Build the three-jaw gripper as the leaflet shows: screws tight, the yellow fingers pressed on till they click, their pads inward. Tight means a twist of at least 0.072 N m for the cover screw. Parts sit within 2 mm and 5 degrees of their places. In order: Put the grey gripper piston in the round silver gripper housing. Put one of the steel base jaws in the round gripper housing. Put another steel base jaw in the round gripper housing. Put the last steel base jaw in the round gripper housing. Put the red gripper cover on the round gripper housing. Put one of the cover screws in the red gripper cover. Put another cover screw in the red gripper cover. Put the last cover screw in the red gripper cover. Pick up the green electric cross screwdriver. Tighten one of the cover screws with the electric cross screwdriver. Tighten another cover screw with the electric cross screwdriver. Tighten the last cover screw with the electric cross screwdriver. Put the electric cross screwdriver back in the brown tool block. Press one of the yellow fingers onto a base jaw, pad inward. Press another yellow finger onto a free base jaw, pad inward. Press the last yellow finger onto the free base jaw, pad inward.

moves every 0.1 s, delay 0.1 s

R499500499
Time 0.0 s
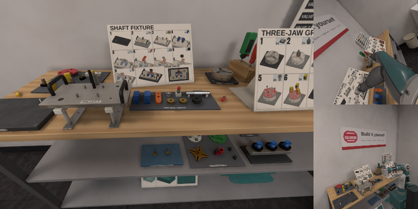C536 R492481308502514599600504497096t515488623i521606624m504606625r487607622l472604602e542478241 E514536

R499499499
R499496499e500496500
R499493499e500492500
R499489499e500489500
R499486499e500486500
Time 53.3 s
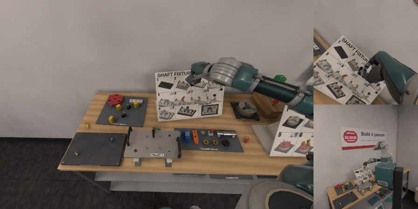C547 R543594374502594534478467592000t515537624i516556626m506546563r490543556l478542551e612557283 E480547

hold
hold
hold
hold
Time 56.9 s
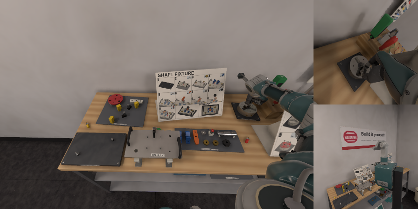C547 R638644382499600503594500534000t515537624i516556626m506546563r490543556l478542551e606567293 E480547

hold
hold
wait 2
R498498498
hold
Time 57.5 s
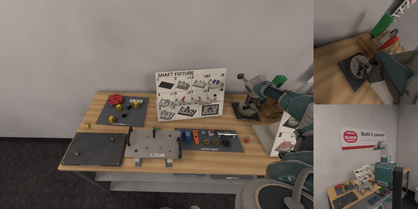C547 R638644382499600503594500534000t515537624i516556626m506546563r490543556l478542551e605567293 E480547

hold
hold
R498501498499501500500
R498502498498502499500
R498502498498502499500
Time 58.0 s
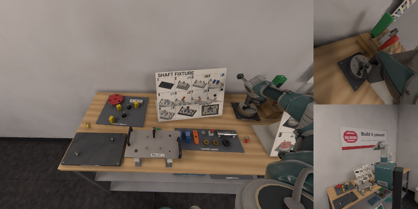C547 R638645382499600502594500534000t515537624i516556626m506546563r490543556l478542551e605567293 E480547

R499501498499502499500
R499501498499501499500
R499501498
R499501498
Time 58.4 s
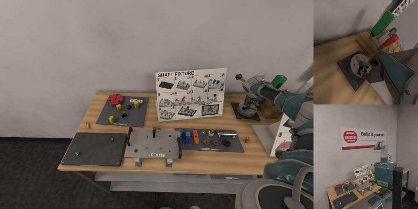C547 R638646382500600500595500532000t515537624i516556626m506546563r490543556l478542551e604568295 E480547

hold
R499500498
R499501498
R499501498
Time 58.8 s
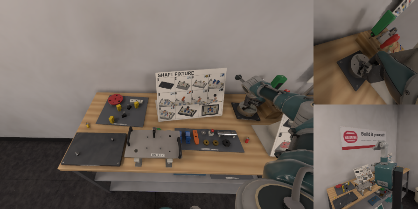C547 R638647382500600500595500532000t515537624i516556626m506546563r490543556l478542551e604568295 E480547

R499501498
hold
hold
hold
R499500498
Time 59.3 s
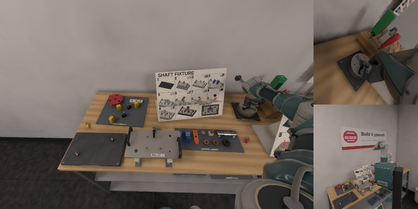C547 R638648382500600500595500532000t515537624i516556626m506546563r490543556l478542551e603569295 E480547

R499501498
R498503499
R498503499
R499503498
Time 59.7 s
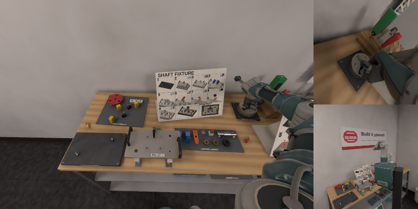C547 R638649382500600500595500532000t515537624i516557626m506546563r490543556l478542551e603569296 E480547

R499502498
hold
Rt502508498i502491497
R499499498t501503499i501497499
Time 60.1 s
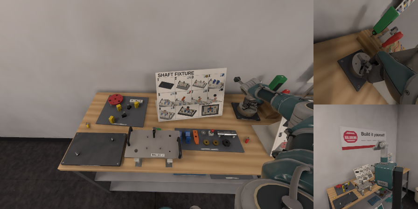C547 R638650382500600500595500532000t515536624i516556626m506546563r490543556l478542551e603570296 E480547

Rt500499500i500501500
Ri499502500
Rt500498500i499502500
Rt500498500i499502500
Rt500494500i499506500m500500502r500499501l500499501
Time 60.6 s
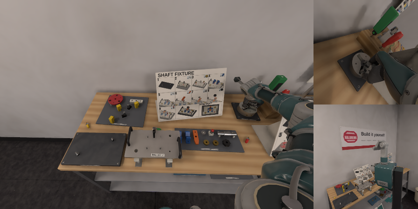C547 R638650382500600500595500532003t515534625i516559626m506546563r490543556l478542551e603570296 E480547

Rt500495500m500498506r500497503
Rm500499504r500498506l501498505
Rt500499500m500499507l501499504
Rm500501504r500500504l501499506
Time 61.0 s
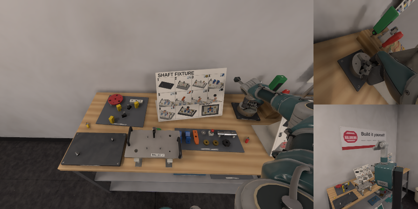C547 R638650382500600500595500532010t515529625i515564626m506544567r490540560l478540554e603570296 E480547

Rm500501504l500499504
R499498498m500500502r500500502l500499504
R499492498m500500502r500500502l500500502
R499485498r500500502
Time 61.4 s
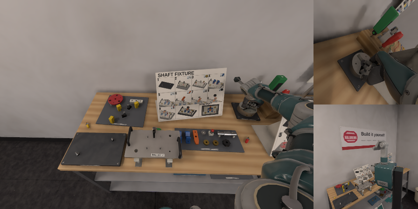C547 R638650382500600500595500532010t515529625i515565626m506544572r490540563l478539559e603570296 E480547

R499479498m500500502r500500502
R499476498
R499477498m500499501
R499481498
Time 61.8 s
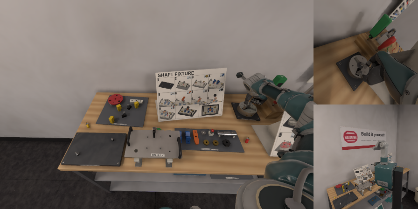C547 R638641382500600500595499532010t515529625i515565626m507544574r490540566l478539559e605567294 E480547

R499488498
hold
hold
hold
R491497495502499499500t500498500i500502500
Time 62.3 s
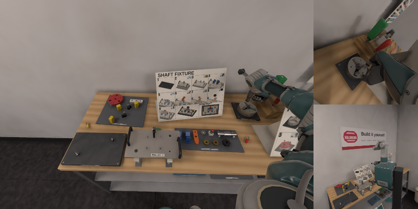C547 R638638382500600500595500532010t515529625i515565626m507544574r490540566l478539559e606565293 E480547

R483495492503496498500
R475492489504494497500
R469491487505493496500
R461490485506491495500
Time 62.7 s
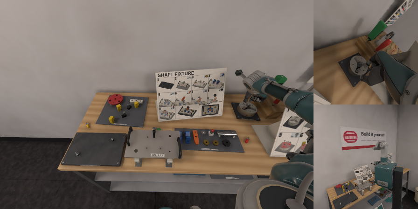C547 R632636380503600504593496536012t515527625i515566626m507544574r490540566l478539559e609563288 E480547

R455489482507489495500
R452488481508488495500
R451488481508488495500
R451488481508488494500
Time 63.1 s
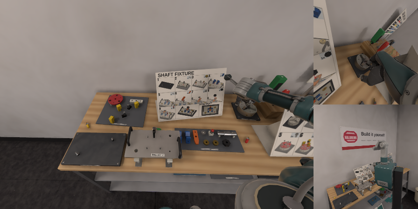C547 R614631374509598515586484548013t515527625i515566626m507544574r490540566l478539559e614558279 E480547

R451488482507488494500
R451490484506488495500
R450492487505487497500
R449495490503487498500
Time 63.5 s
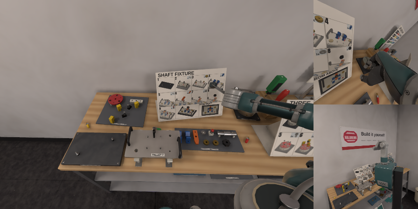C547 R594626368514595528575471560013t515527625i515566626m507544574r490540566l478539559e615557277 E480547

R449497494502487499500
R448499497501487499500
R448500498500486499500
R448500497500486500500e491509518
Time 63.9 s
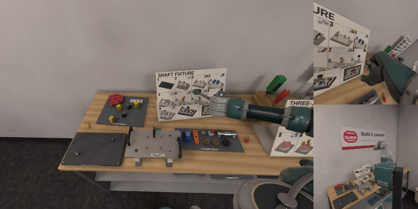C547 R573625365510594534561467572013t515527625i515566626m507544574r490540566l478539559e613560281 E480547

R449500497500487500500e489507520
R448499498500487500500e487510521
R448500497499487499500
R449500497500487499500
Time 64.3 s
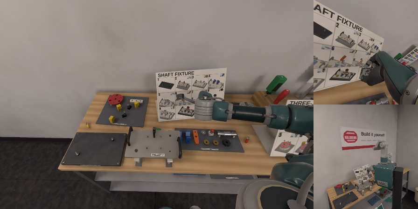C547 R548625365503594535543467584013t515527625i515566626m507544574r490540566l478539559e606566292 E480547

R449499497500487500500
R448499497500486500500
R448499497500486500500
R448500498500487500500e477510522
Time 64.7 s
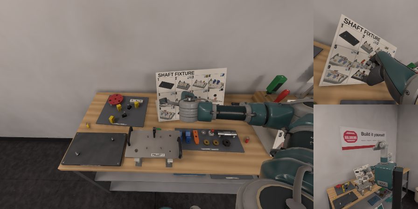C547 R529625364498594535528467590013t515527625i515566626m507544574r490540566l478539559e600570299 E480547

R449500498500487499500e475506523
R448499498500487499500
R448501498499487499500
R449504502498487496500
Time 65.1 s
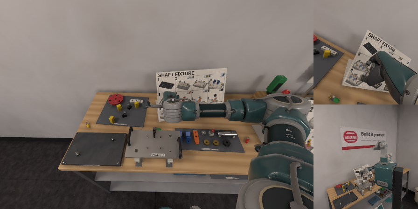C547 R507625363493594533510467594013t515527625i515566626m507544574r490540566l478539559e589574309 E480547

R450507505497488492500
R450512509496489489500e454505524
R450515512495490487500e449500524
R450515513494490486500
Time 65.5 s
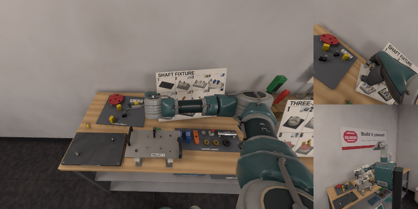C547 R486629366497596528490472596013t515527625i515566626m507544574r490540566l478539559e572578319 E480547

R451515513494490486500
R452516512494490486500
R452517512494490485500
R454516512495490486500
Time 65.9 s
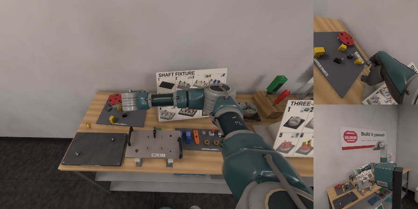C547 R467636372514597519472485595013t515527625i515566626m507544574r490540566l478539559e549578326 E480547

R459516511495491488500e444499499
R471517507497494492500
R482517504499496495500
R493517501
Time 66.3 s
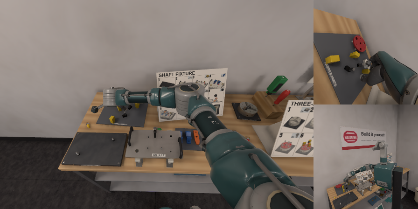C547 R451643376529594515459499591013t515527625i515566626m507544574r490540566l479539559e527578326 E480547

R498514500
R500508499500500500500
hold
hold
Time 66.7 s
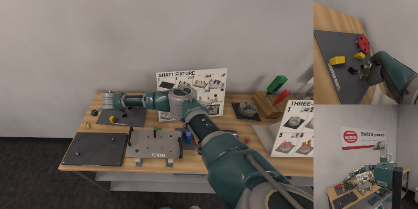C547 R449649377531594515457500590013t515527625i515566626m507544574r490540566l478539559e522581325 E480547

hold
R500500498
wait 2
R500500499
hold
R500500499
hold
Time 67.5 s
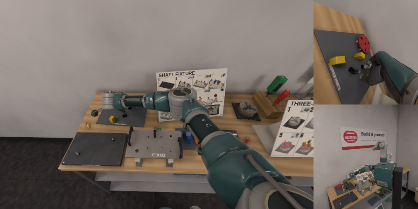C547 R449649377531594515457500590013t515527625i515566626m507544574r490540566l479539559e522582325 E480547

hold
R500507498
R500514498
R500515498
R500511499
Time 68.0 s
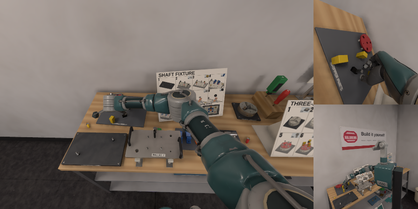C547 R449653377531594515457500590013t515527625i515566626m507544574r490540566l479539559e522583324 E480547

R500507498
R500505498
R500503498
hold
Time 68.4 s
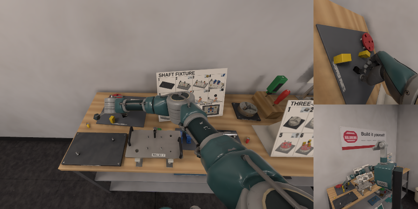C547 R449657377531594515457500590013t515527625i515566626m507544574r490540566l478539559e521585323 E480547

hold
Rt500505500i500495500
Rt500507500i500493500
Ri501493500
Rt500506500i501492500
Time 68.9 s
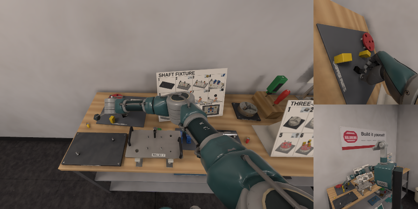C547 R449657377531594515457500590008t515531625i515563626m507543574r490540566l478539559e521586323 E480547

Rt500506500i501493500
Rt500502499
Rt501506498i501493497
R500500499t501510496i502489495m500500497r500500497l500500498
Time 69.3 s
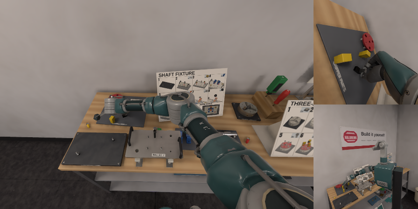C547 R449657377531594515457500590001t515534625i516558627m507543574r490540566l478539559e521585323 E480547

Rt501514495i502488494l501500497
R500498499i502489496m500500497
R499495498m500500497r500500497l501501498
R499492499t502512497i502488496m500500497l501500498
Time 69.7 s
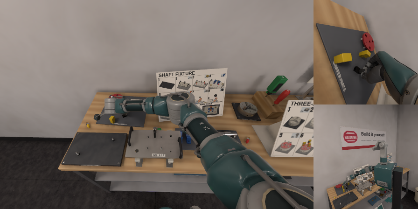C547 R449657377531594515457500590000t515535624i516557626m507544571r490540563l479539557e521585323 E480547

R500490499m500500497r500500497l500500498e501494502
R500487499e502491503
R499483498m500500497r500500497l500500498e502491503
R499481498e502491503
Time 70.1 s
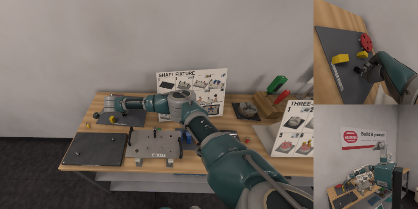C547 R449653377531594515457500590000t515535625i516557626m507544568r491540560l479540555e522583324 E480547

R499482498
R499485499m500500497r499501498l500501498
R500488499
hold
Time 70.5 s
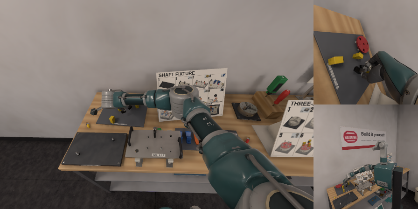C547 R449646377531594515457500590000t515535625i516557626m507544565r491540558l479540553e523580326 E480547

Rm500501499r500502499l500501499
hold
R499499498
R499497498
R499490498
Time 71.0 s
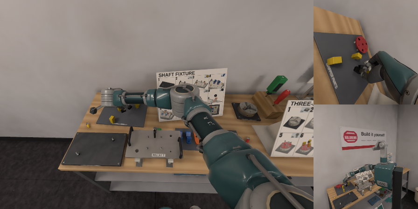C547 R449645377531594515457500590001t515535625i516557626m507545563r490542556l478542551e524579326 E480547

R500482499
R504475498501500501500
R510472496501501503500
R525475491503503507500e538491505
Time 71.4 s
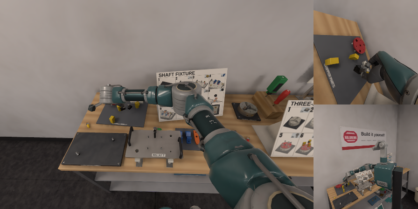C547 R450638377531594515457499590001t515535625i516557626m507545563r490543556l478542551e526576327 E480547

R540480487504505510500e555492503
R550486485505506512500
R551490484505506513500
R550493484505506513500
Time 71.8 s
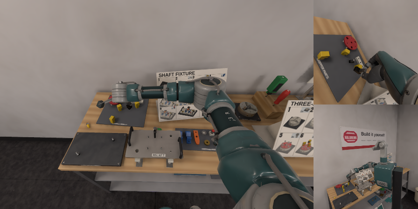C547 R464629373519596519463489592001t515535625i516557626m507545563r490543556l478542551e547573328 E480547

R550492484506506513500
R550492484506506513500e561499476
R550492484505506513500e559495472
R550493486504506511500e555493469
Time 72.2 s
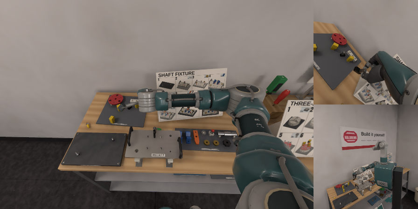C547 R485626367501596527475474593001t515535625i516557626m507545563r490543556l478542551e573575320 E480547

R551494489504506509500
R551496493503507505500
R550498497501508501500
R549499499500508499500
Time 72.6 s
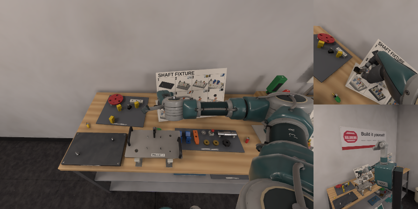C547 R506624363491594533488466593001t515535625i516557626m507545563r490543556l478542551e593572306 E480547

R550500500500509499500
R551500500500509499500
R551500499500509498500
R550499499500508498500
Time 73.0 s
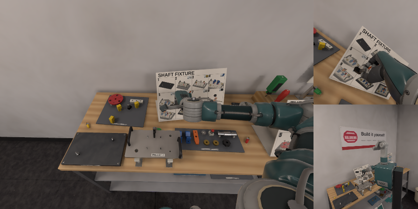C547 R530624363497594534501466594001t515535625i516557626m507545563r490543556l478542551e607565291 E480547

R550499500500508498500
R550499500500508499500
R550499500500509499500
R550499500500509498500
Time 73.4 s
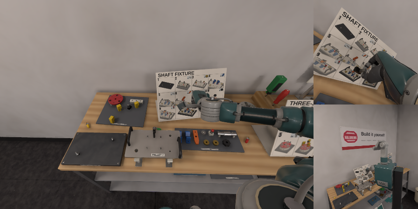C547 R549624364502594534510466594001t515535625i516557626m507545563r490543556l478542551e613560282 E480547

R551499500500509498500
R551499500500508499500
R550499499500508499500e508490477
R550499499500508498500e506494479
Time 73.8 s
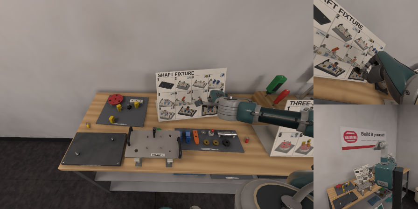C547 R571624364508594533521466592001t515535625i516557626m507545563r490543556l478542551e617554272 E480547

R550498500501509498500e505493481
R550499501500509499500
R550500502498509499500
R549502506495508498500
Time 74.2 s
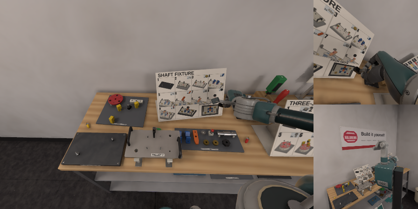C547 R595624365514594530533466588001t515535625i516557626m507545563r490543556l478542551e619551263 E480547

R549503510493508498500
R547505514490509498500
R547506516489509498500
R546507517488509498500
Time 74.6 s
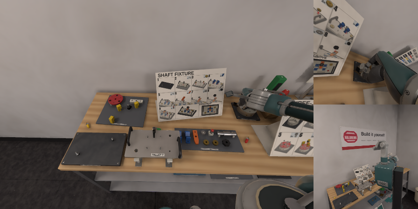C547 R614626369519596519542474587001t515535625i516557626m507545563r490543556l478542551e618551265 E480547

R547506516488509498500
R547506516488509498500
R547507516488509498500
R545509515489509498500
